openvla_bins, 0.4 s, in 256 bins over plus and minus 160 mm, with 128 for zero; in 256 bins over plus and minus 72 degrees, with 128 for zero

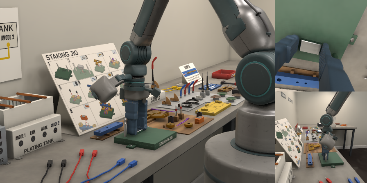R -16 125 1465, -4 99 15, -52 11 -85, 45. Base. Camera 454, -1 -98 -21

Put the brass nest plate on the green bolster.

127 107 123 128 128 128 129 128 128 128
